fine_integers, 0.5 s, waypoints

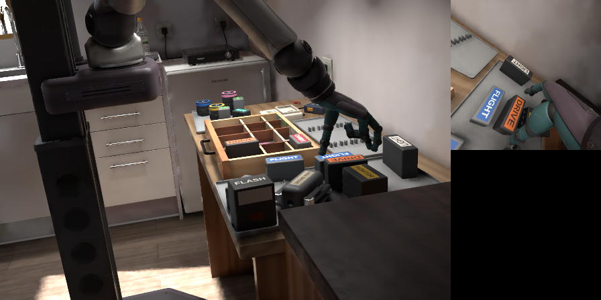R 517 -292 858, 0 -1 -100, 99 -16 0, 94, tips 15 -9 124, 24 99 126, 7 103 125, -10 40 66, -21 39 60. Base. Camera 68 -1181 1195, 19 93 -31, 97 -23 -10
51729,-29172,85796,23956,20288,-109,9445,1496,-860,12413,2366,9919,12636,666,10252,12535,-979,4000,6572,-2111,3881,5978,0,0,0

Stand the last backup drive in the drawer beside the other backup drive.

51655,-28553,82688,23963,20294,-102,8422,1505,-250,12437,2366,9919,12536,666,9752,12534,-983,4006,6567,-2082,3874,5985,0,11,0
